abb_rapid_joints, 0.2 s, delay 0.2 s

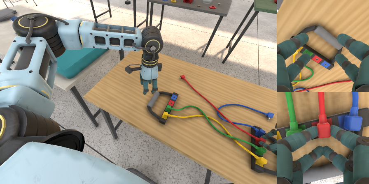R joints 64 63 -77 81 91 -68 26, 520 -352 42, 11 22 -97, 98 -20 6, 10, tips 18 -11 129, 19 15 131, -19 4 129, -19 -4 129. L joints 101 50 -103 108 -85 83 97, 452 189 162, 0 0 -100, 77 64 0, 41, tips 18 29 131, 19 -29 131, -19 -29 131, -19 29 131. Torso joints 716. Base. Camera 115 39 590, 53 31 -79, 51 -86 0
T_ROB_R: MoveAbsJ [63.7,63.0,-77.0,81.5,90.6,-68.3,26.4], vmax, fine, tool0;
T_ROB_R: g_MoveTo 9.9;
T_ROB_R: Set_thumb [18.4,-11.4,129.1];
T_ROB_R: Set_index [18.6,14.7,130.9];
T_ROB_R: Set_middle [-18.6,4.2,129.2];
T_ROB_R: Set_ring [-18.6,-4.4,129.4];
T_ROB_L: MoveAbsJ [100.9,49.9,-103.1,108.3,-84.9,83.2,97.2], vmax, fine, tool0;
T_ROB_L: g_MoveTo 41.2;
T_ROB_L: Set_thumb [18.4,28.6,131.3];
T_ROB_L: Set_index [18.6,-28.8,131.1];
T_ROB_L: Set_middle [-18.6,-28.9,130.9];
T_ROB_L: Set_ring [-18.6,28.8,131.0];
Set_torso [716.2];
Set_base [0.0,0.0,0.0];

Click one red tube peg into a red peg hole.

T_ROB_R: MoveAbsJ [64.7,63.8,-76.6,83.4,90.0,-70.2,28.0], vmax, fine, tool0;
T_ROB_R: g_MoveTo 0.0;
T_ROB_R: Set_thumb [18.8,25.2,101.4];
T_ROB_R: Set_index [18.6,-36.5,78.9];
T_ROB_R: Set_middle [-18.6,-39.9,78.1];
T_ROB_R: Set_ring [-18.6,40.5,77.5];
T_ROB_L: MoveAbsJ [101.1,50.1,-103.1,108.8,-84.9,83.3,97.4], vmax, fine, tool0;
T_ROB_L: g_MoveTo 41.3;
T_ROB_L: Set_thumb [18.4,29.0,131.3];
T_ROB_L: Set_index [18.6,-28.6,131.1];
T_ROB_L: Set_middle [-18.6,-29.1,130.8];
T_ROB_L: Set_ring [-18.6,29.3,130.7];
Set_base [0.2,0.1,0.0];
